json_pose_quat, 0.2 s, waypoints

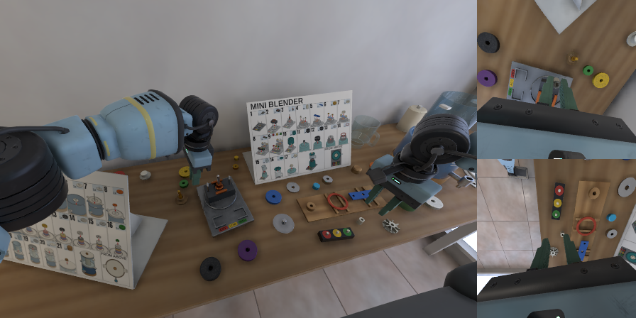R 382 -417 154, 0 1 -100, 96 26 0, 27. L 586 32 136, -5 20 -98, 97 25 0, 14. Base. Head -12 43. Camera 200 -19 561, 71 -16 -69, -21 -98 0
{"right": {"position": [0.382, -0.417, 0.154], "rotation": [0.001, -0.607, -0.795, -0.003], "gripper": 0.027}, "left": {"position": [0.586, 0.032, 0.136], "rotation": [0.084, -0.608, -0.787, -0.064], "gripper": 0.014}, "base": [0.000, 0.000, 0.000], "head": [-0.216, 0.755]}

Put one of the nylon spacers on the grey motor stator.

{"right": {"position": [0.383, -0.417, 0.154], "rotation": [0.001, -0.607, -0.795, -0.002]}, "left": {"position": [0.586, 0.033, 0.136], "gripper": 0.011}, "base": [-0.002, -0.021, 0.009]}
